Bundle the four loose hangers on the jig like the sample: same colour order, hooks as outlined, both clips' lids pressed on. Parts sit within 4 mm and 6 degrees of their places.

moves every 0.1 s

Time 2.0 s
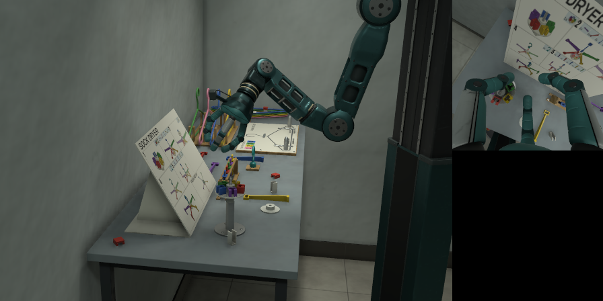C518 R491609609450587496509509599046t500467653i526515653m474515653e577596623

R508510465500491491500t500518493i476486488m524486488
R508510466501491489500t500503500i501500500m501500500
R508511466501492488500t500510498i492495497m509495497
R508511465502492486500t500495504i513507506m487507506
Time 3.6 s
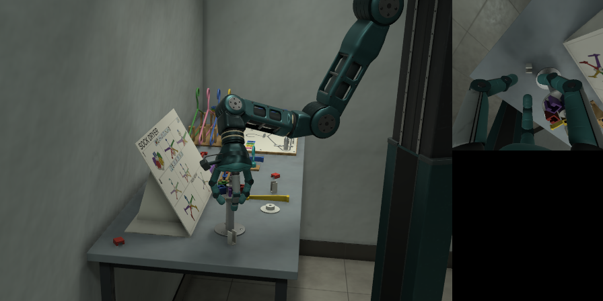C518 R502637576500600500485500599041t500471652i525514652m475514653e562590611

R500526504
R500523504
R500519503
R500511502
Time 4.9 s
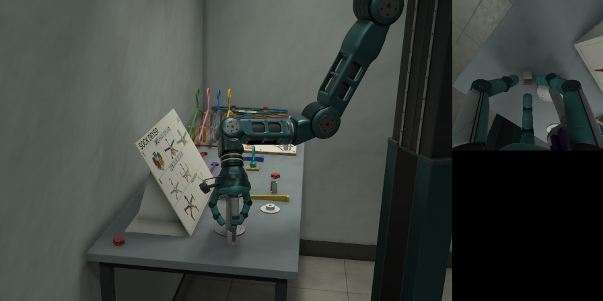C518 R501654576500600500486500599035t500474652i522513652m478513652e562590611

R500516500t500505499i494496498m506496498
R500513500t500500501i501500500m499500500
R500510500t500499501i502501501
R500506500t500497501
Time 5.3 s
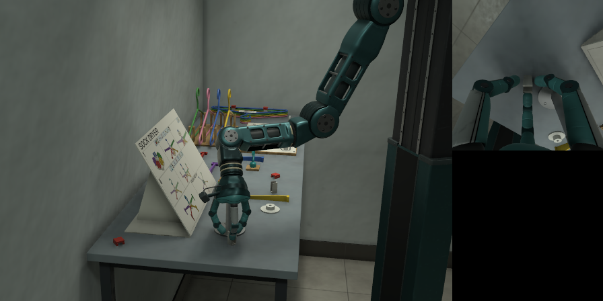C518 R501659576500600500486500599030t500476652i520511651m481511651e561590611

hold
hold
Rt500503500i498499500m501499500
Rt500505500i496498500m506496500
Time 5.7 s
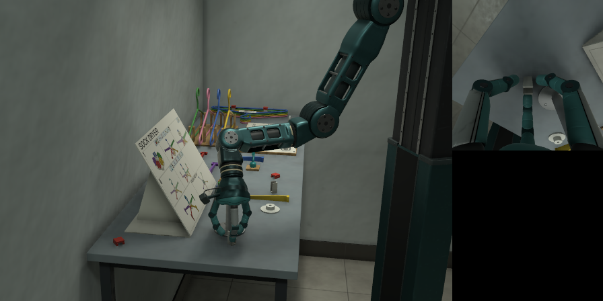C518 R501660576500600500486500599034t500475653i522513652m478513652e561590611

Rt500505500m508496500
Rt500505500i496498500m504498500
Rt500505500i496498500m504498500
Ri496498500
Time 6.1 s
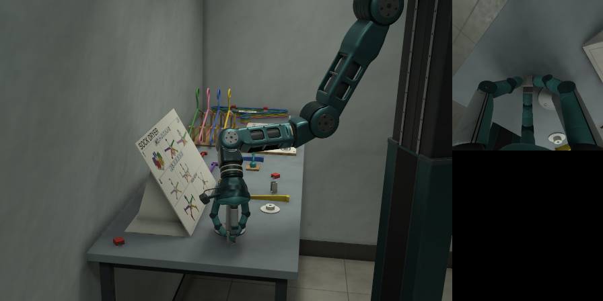C518 R501660576500600500486500599022t500481653i517510652m484509652e561590611

Rt500503498i496498498m505497498
Rt500506497i492495496m509495496
Rt500508496i489494494m511494494
Rm510494495
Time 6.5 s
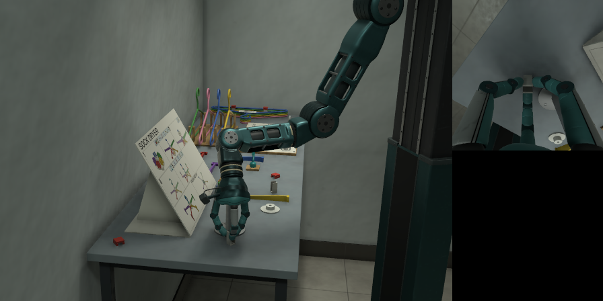C518 R501660576500600500486500599017t500483652i516509652m487507651e561590611

Rt500506498i492495496m506496497
Rt500505498i494496497m504498498
hold
R500499500
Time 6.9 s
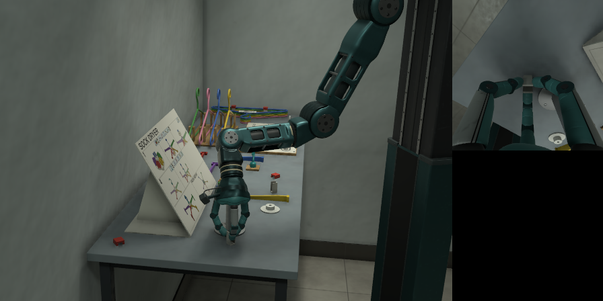C518 R501660576500600500486500599017t500483652i516509652m487508651e561590611

R500493500i494496497
R500485500
R500473500
R500464500
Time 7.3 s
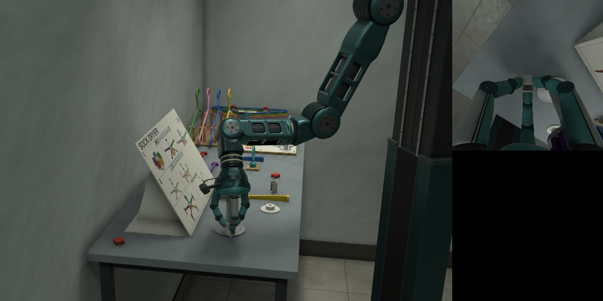C518 R501651576500600500486500599016t500483652i516509652m489506650e562590611

R500460500i494495497m503498499
R500460500t500506497i492494496
R500464500t500506497i492493496m502498499
R499470499500501501500t500507497i492493496m503498499
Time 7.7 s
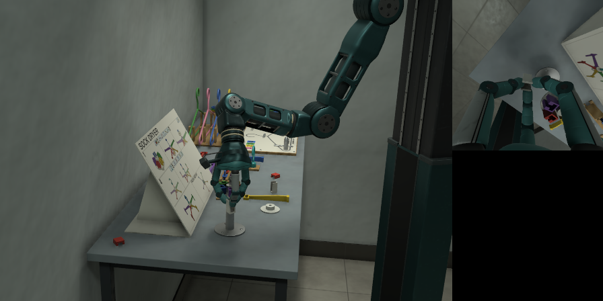C518 R501635576499600500486500599013t500484651i514508651m490506650e562590611

R498480499498500504500i492493496
R498488498495499508500i493493495m502498499
R497492498490499516500i493492495
R496491497486499523500i493492495
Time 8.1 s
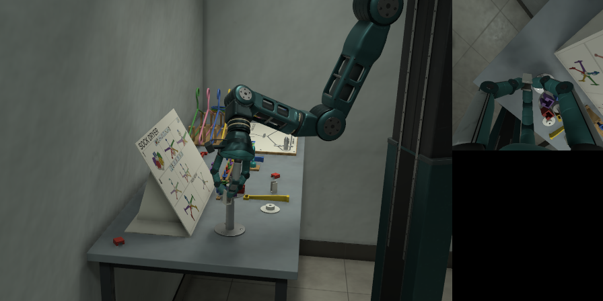C518 R499629575481598489484508598012t500484651i514508651m491505650e567593613

R500486499486499528500i493492496m501499499
R503478502487500530500i493492496m501499499
R507474504489501528500t500506497i495494497m505497497
R508475505491502523500i495494497m504497498
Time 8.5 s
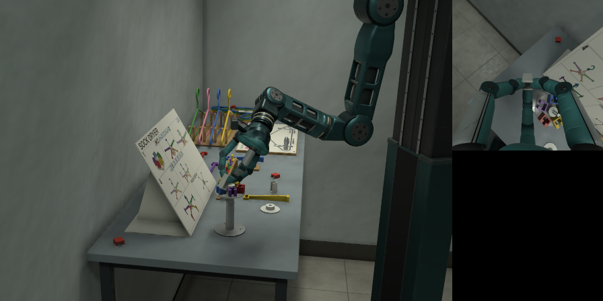C518 R500619575444578472479519596008t500486651i512507650m492504649e588598619

R506481504494502515500i496494497
R503488503497502509500i496493497
R501494501i496493497
Rt500506498i496493498
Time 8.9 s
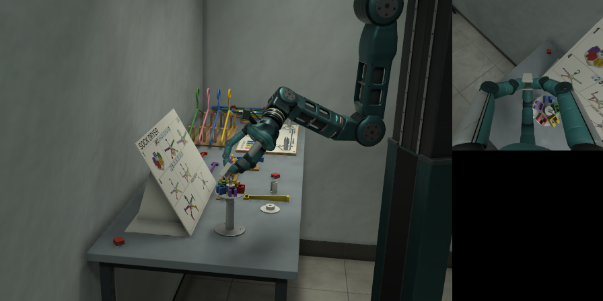C518 R501614576434569470478520596008t500486651i512507650m493504649e597599621

Ri496494497m503498498
Rt500505498i496494497
Rt500504498i497494498m501499499
Rt500502499i499496499m499500500
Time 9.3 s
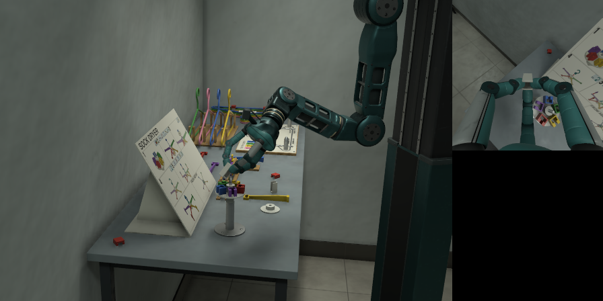C518 R501614576434570470478520596008t500486651i512507650m493504649e597599621

Rt500501500i501498500m497500501 B500500499
Ri501499500m497500501 B500500495
Ri500499500 B500500489
Ri500499500m499501501 B500500482
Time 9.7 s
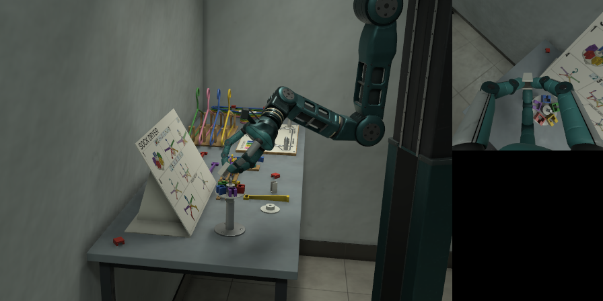C518 R500614579434570472480520596011t500485652i513508651m490506650e597599621

Rt500501499i500499500m499501501 B500500476
R500500501t501500500i500499500 B500500470
Ri501500500m498501501 B500500465
R500500501i501500500 B500500461
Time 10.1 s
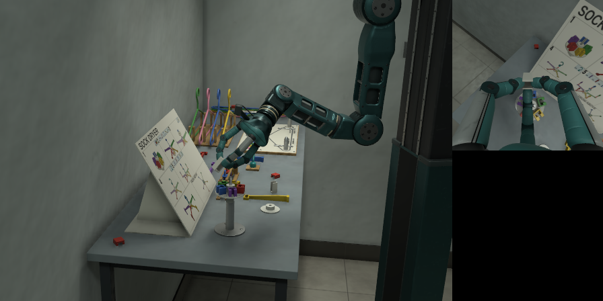C518 R496614590432570478490520597013t500485652i514508651m489506651e596599623

B500500456
B500500450
Ri499499500 B500500445
Ri499499500m501500500 B500500441
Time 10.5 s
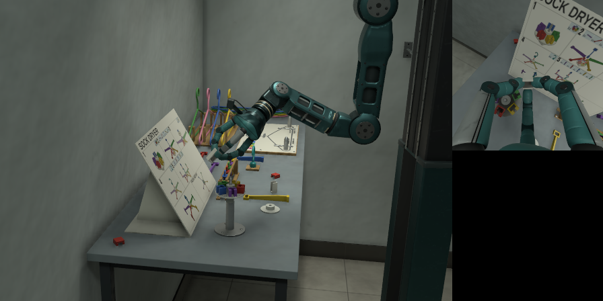C518 R492614610429570489505520598014t500485652i514508652m488507651e596599626

Rt500501500i499498500 B500500437
R500500501i499499500 B500500433
Ri500499500 B500500430
Ri500499500 B500500427
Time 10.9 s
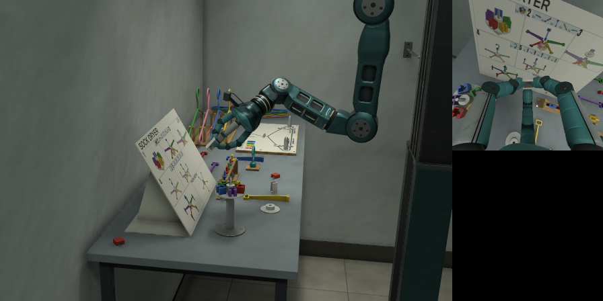C518 R491614636428570504525520595013t500485652i514508652m489506651e597599630

Rm499500501 B500500424
B500500421
Rt500500499 B500500419
Rt500499500 B500500418
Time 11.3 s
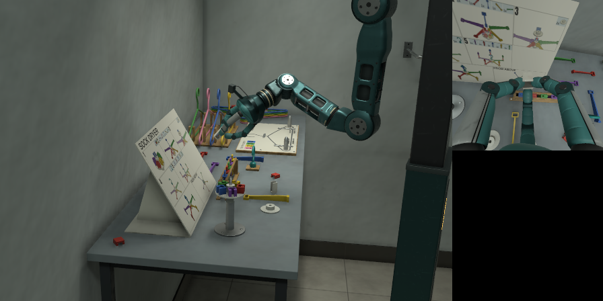C518 R498614666431570521547520586014t500485652i514508652m488507652e598599634

B500500417
B500500415
B500500414
Rt500501500i501500500 B500500415
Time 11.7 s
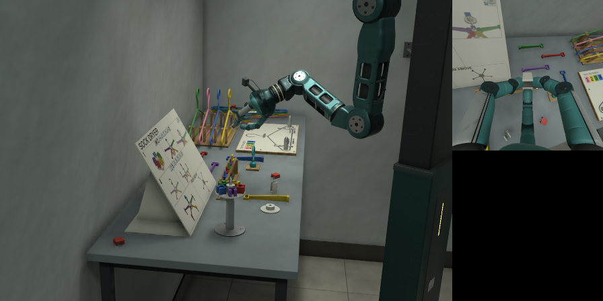C518 R510614692438570536565520573014t500484652i514508652m488507652e601599639

B500500415
B500500416
Ri500499500 B500500417
B500500419
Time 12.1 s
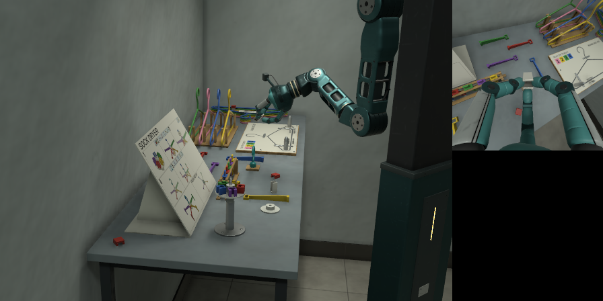C518 R530614717449570551582520554014t500485652i515509652m488507652e605599642

Ri499499500 B500500421
B500500423
B500500426
B500500429
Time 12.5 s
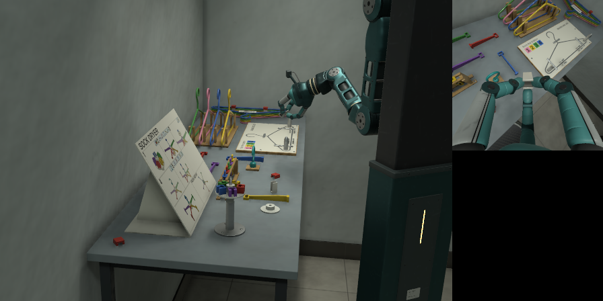C518 R557614736464570562593520531014t500484652i514508652m488507652e609599645

B500500433
B500500437
B500500441
B500500445
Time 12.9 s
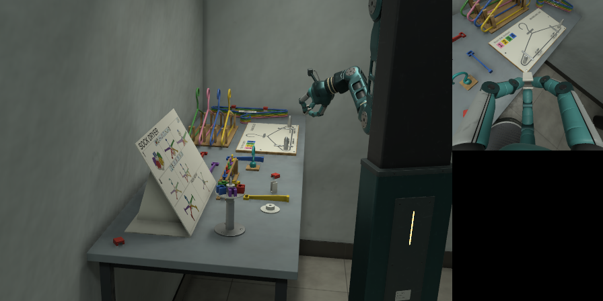C518 R579614746476570568597520513014t500484652i514508652m488507652e613599646

B500500449
R499500500 B500500454
B500500460
B500500465
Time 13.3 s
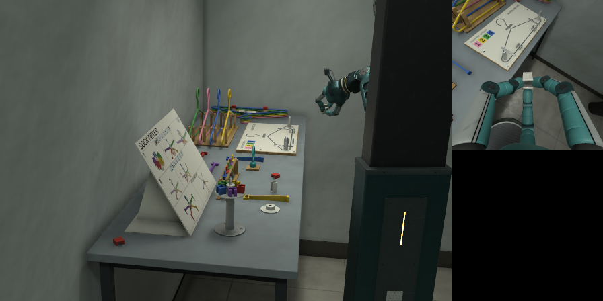C518 R595614750486570570598520500014t500484652i514508652m488507652e616599646

B500500471
B500500476
B500500482
R499500500 B500500488
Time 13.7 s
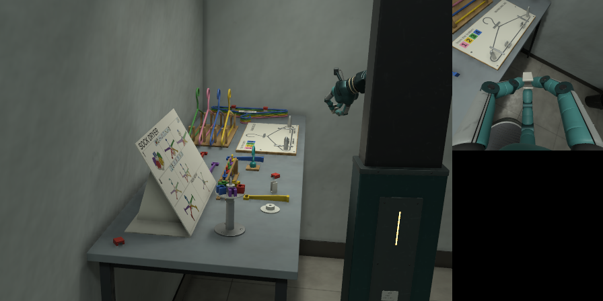C518 R604614751491570571598520493014t500484652i514508652m488507652e618599646

B500500494
B502500498
B508500500
R500500500 B516500500
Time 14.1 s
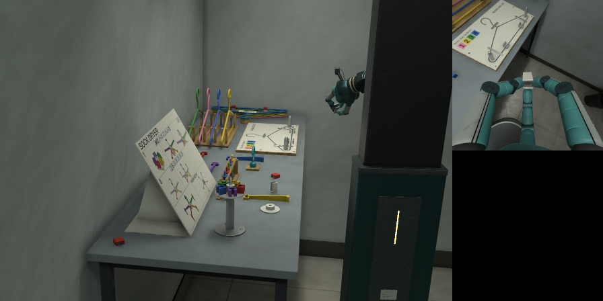C518 R604614752491569572598520492014t500484652i514508652m488507652e618599648

B525500500
R500502504500500500500 B534500500
B541500501
B548500501
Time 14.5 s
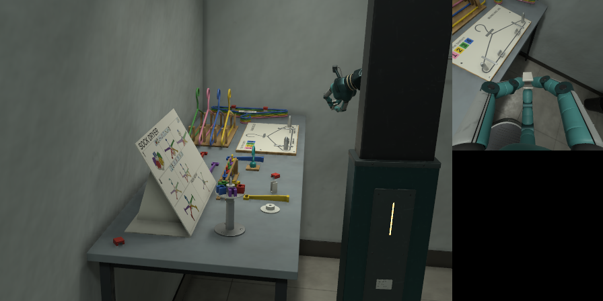C518 R605614768491569572598520492014t500484652i514508652m488507652e619599661

B554500500
B559500500
B563500500
B567500500
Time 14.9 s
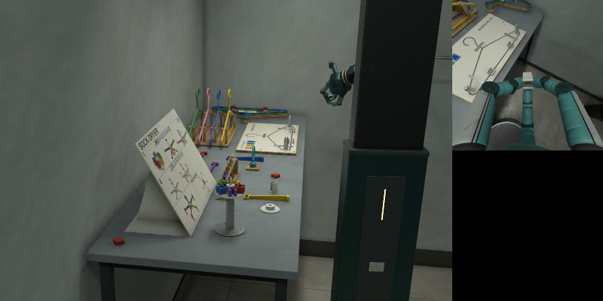C518 R606614795491569572598520492014t500484652i514508652m488507652e620599686

B568500500
B570500500
B570500500
B568500500
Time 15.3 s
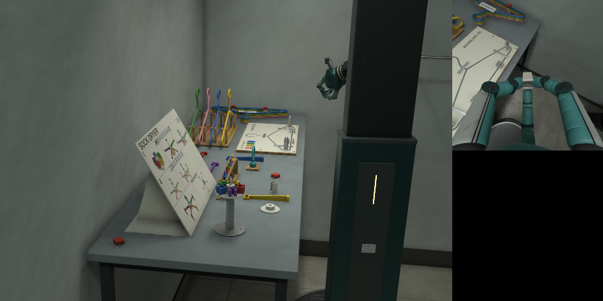C518 R608614826491569572598520492014t500484652i514508652m488507652e621599717

B565500500
B563500500
B558500500
B553500500
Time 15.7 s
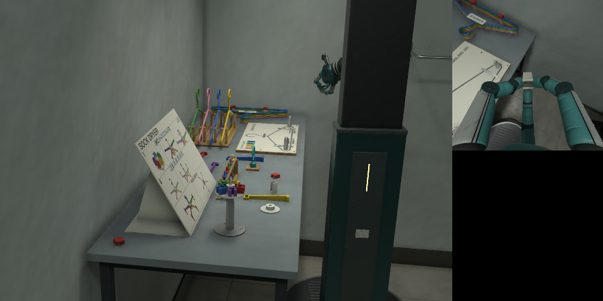C518 R609614853491569571598520492014t500484652i514508652m488507652e623599745

B547500500
B540500500
B532500500
B524500500
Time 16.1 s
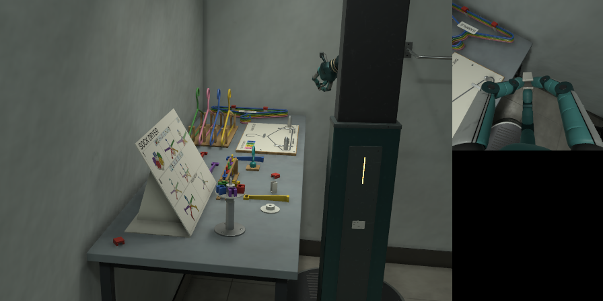C518 R610614869491570571598520492014t500484652i514508652m488507652e624599763

B516500500
B507500500
B501500502
B499500508
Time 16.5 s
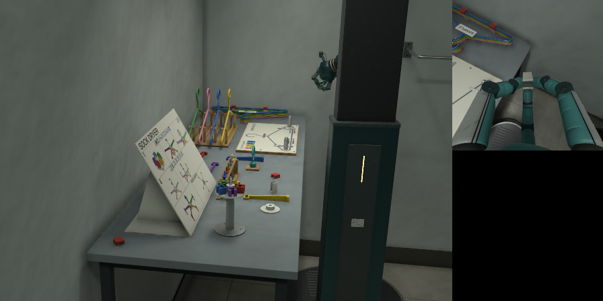C518 R610614872491569571598520493014t500484652i514508652m488507652e624599767

B500500516
R500500500 B500500525
B500500532
B500500538
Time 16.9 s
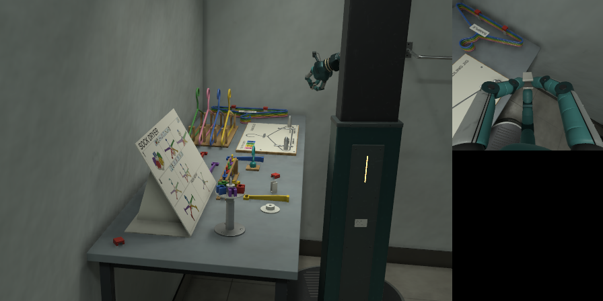C518 R600614870485569571598520501014t500484652i514508652m488507652e622599767

R499500500 B500500543
B500500550
B500500556
B500500561
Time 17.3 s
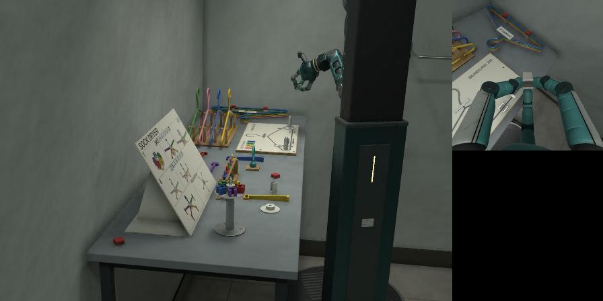C518 R580614865474569567597520516014t500484652i514508652m488507652e619599766

R499500500 B500500565
B500500570
R500500499500499500500 B500500574
B500500576
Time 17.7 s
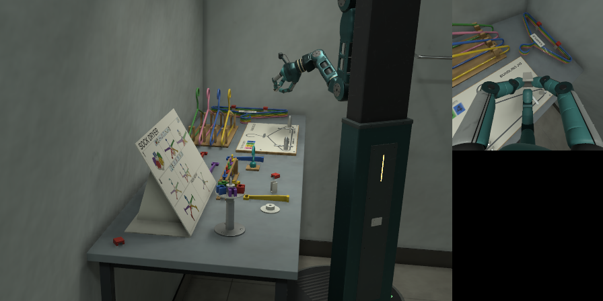C518 R556614853460569560591520537014t500484652i514508652m488507652e615599765

B500500579
B500500581
B500500584
B500500584
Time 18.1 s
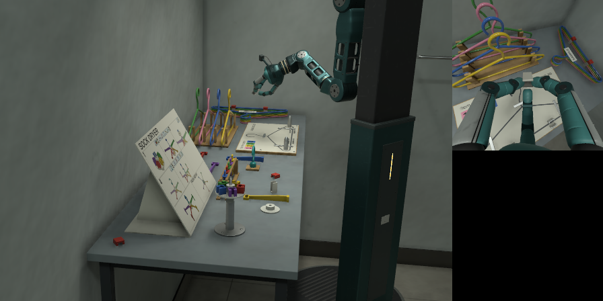C518 R531614833446569548579520559014t500484652i514508652m488507652e611599763

B500500583
B500500583
B500500582
B500500580
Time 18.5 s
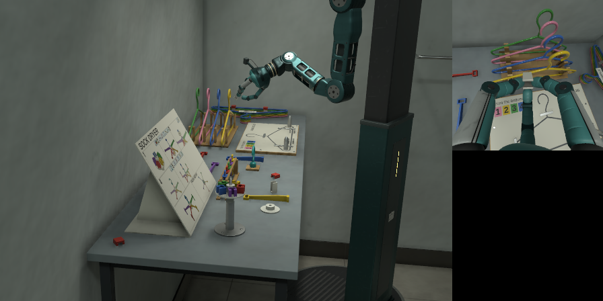C518 R513614807436569533561520576014t500484652i514508652m488507652e607599759

B500500577
B500500573
B500500570
B500500566
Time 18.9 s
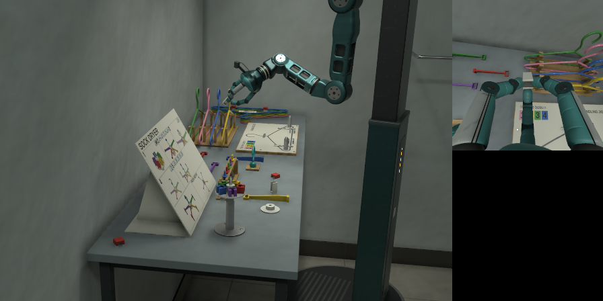C518 R502614781430569518543520588014t500484652i514508652m488507652e605599755

B500500561
B500500555
B500500550
R500500501 B500500543
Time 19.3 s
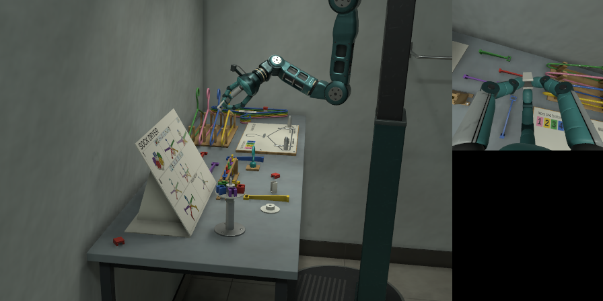C518 R498614761428569507528520594014t500484652i514508652m488507652e603599752

B500500537
B500500530
B500500523
B500500516
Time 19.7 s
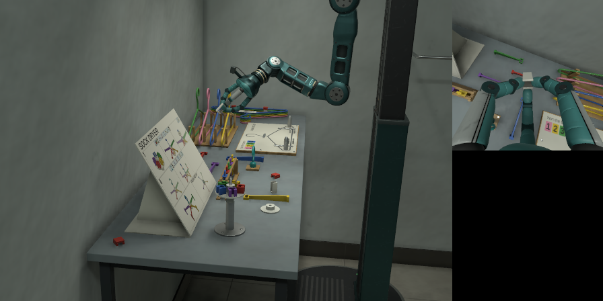C518 R497614751428569501520520596014t500484652i514508652m488507652e603599750

R500500501 B500500509
hold
hold
B500500500
R500504500e500505500
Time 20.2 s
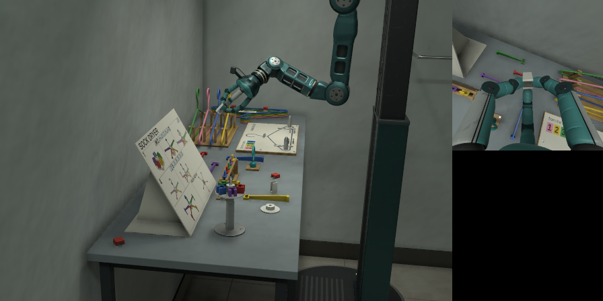C518 R497614750428569500519520596014t500484652i514508652m488507652e603599750

R500513500e500513500
R500520500e500519500
R500522500e501521500
R500521500e500521500
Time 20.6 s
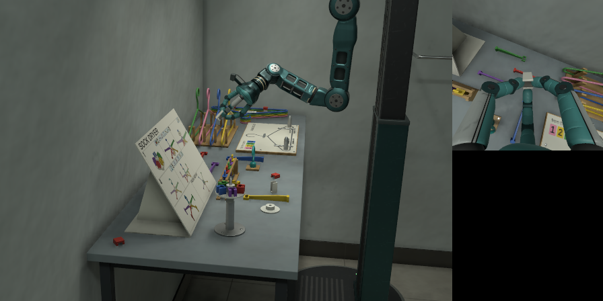C518 R497622749428569500519520596014t500484652i514508652m488507652e603606750

R500515500e499518500
R500506500
hold
hold
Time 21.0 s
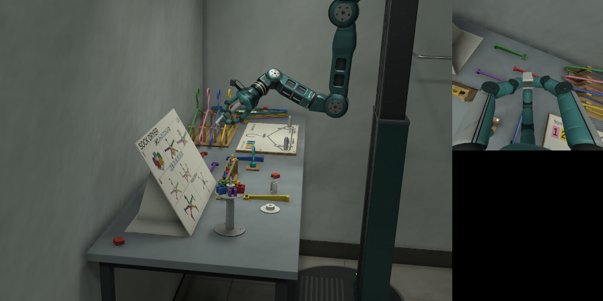C518 R497626750428569500519520596014t500484652i514508652m488507652e603610750

hold
hold
R502501502503499500500
R505501505507497500500
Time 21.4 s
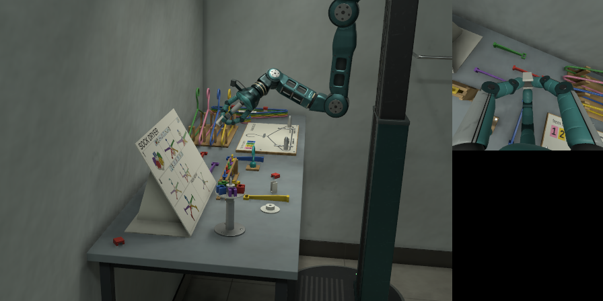C518 R498626750428569501518517597014t500484652i514508652m488507652e603610750

R510501511514493501500
R515502516520490501500
R520503522527486500500
R525503527533482499500
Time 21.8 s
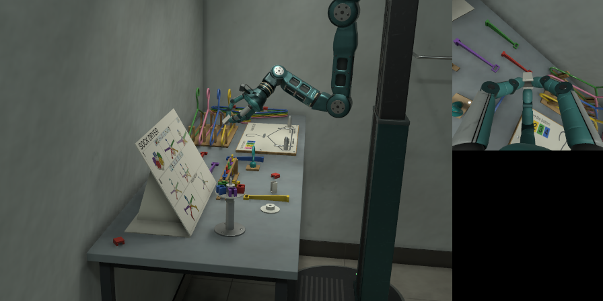C518 R505627758426566511500483599014t500484652i514508652m488507652e605610749

R530506534539479497500
R533508538543476495500
R534510538542474493500
R534512537540474491500
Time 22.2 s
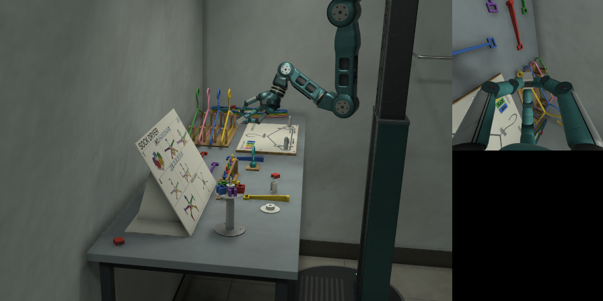C518 R519630775424561522465433565014t500484652i514508652m488507652e610610746

R534514534537473488500
R535514531535472484500
R536513530532471481500
R537513529528470478500
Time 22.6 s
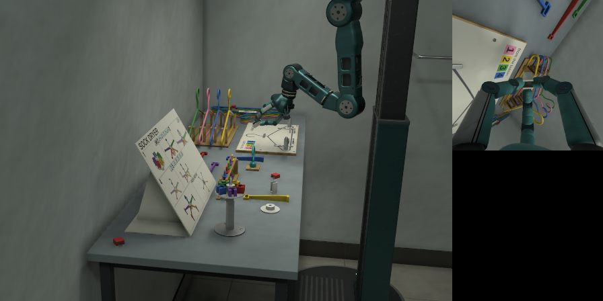C518 R533636786428566521435425512014t500484652i514508652m488507652e614609742

R538512528524470475500
R538512526520470472500
R538512525515469469500
R537512523510469467500
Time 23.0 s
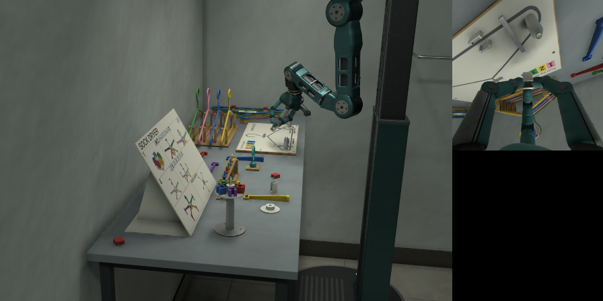C518 R553642799455588512419465453014t500484652i514508652m488507652e612609743

R534511520505472468500
R530510516501476471500
R525510513499480476500
R519510509498485481500
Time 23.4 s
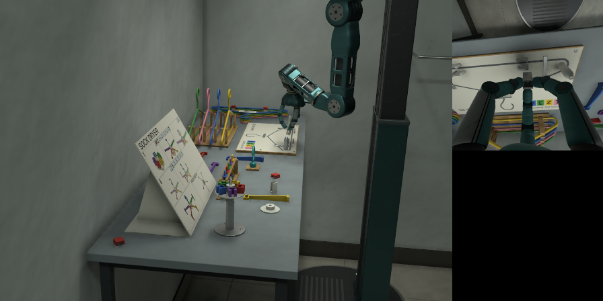C518 R566647805490599502432494427014t500484652i514508652m488507652e606610747

R512509505498490487500
R506507503499494492500
R503504501
hold
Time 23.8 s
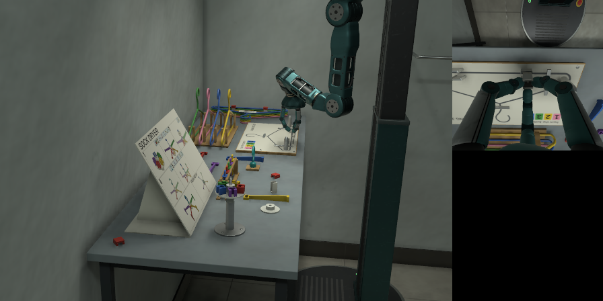C518 R569650806500600500438500422014t500484652i514508652m488507652e605610748

R500500500
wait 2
R501502501499500503500
R501503501498500506500
R502504501497500508500
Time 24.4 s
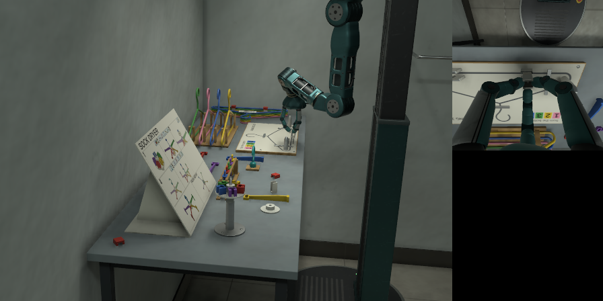C518 R569651806496600498438496422014t500484652i514508652m488507652e605610747

R502505502497499508500
R502506501498500506500
R501507500
R500507500
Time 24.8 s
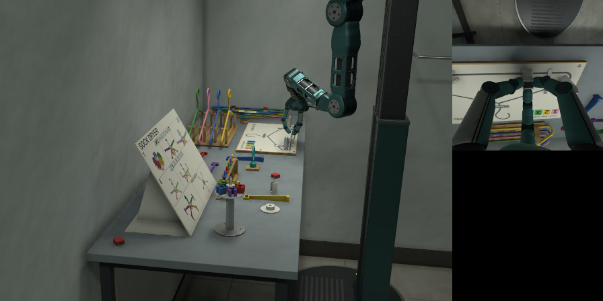C518 R570653806487599495439488422014t500485652i514508652m488507652e607610745

R499507500
hold
R500502500
hold
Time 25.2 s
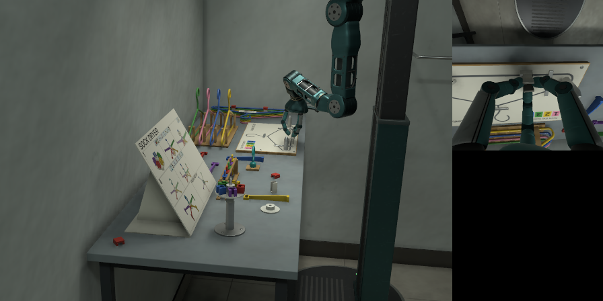C518 R569655806487599495439488422014t500485652i514508652m488507652e607610745

hold
hold
R500503500
R500505500500499500500
